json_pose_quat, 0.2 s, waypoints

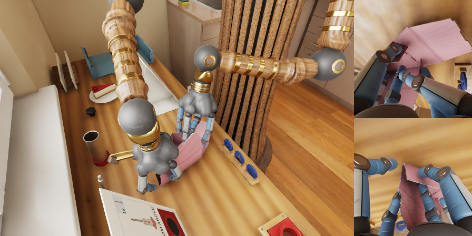R 755 -87 55, -17 4 -98, -98 13 18, 69, tips 0 -56 177, 27 0 182, -1 33 190, -28 2 181. L 580 -65 53, 35 -3 -94, -93 13 -35, 0, tips 0 -28 160, 43 -4 190, -1 -37 191, -43 -2 190. Base. Camera 1064 135 646, -64 -34 -69, -44 90 -4
{"right": {"position": [0.755, -0.087, 0.055], "rotation": [0.054, 0.656, -0.750, -0.072], "gripper": 0.069, "thumb": [0.000, -0.056, 0.177], "index": [0.027, 0.000, 0.182], "middle": [-0.001, 0.033, 0.190], "ring": [-0.028, 0.002, 0.181]}, "left": {"position": [0.580, -0.065, 0.053], "rotation": [0.123, -0.646, 0.743, -0.125], "gripper": 0.000, "thumb": [0.000, -0.028, 0.160], "index": [0.043, -0.004, 0.190], "middle": [-0.001, -0.037, 0.191], "ring": [-0.043, -0.002, 0.190]}, "base": [0.000, 0.000, 0.000]}

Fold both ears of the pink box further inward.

{"right": {"gripper": 0.072, "thumb": [0.000, -0.060, 0.179], "index": [0.025, 0.000, 0.181], "middle": [-0.001, 0.033, 0.189], "ring": [-0.027, 0.002, 0.181]}, "left": {"position": [0.580, -0.065, 0.052], "thumb": [0.000, -0.028, 0.159], "index": [0.031, -0.006, 0.190], "middle": [-0.001, -0.032, 0.189], "ring": [-0.031, -0.003, 0.190]}}
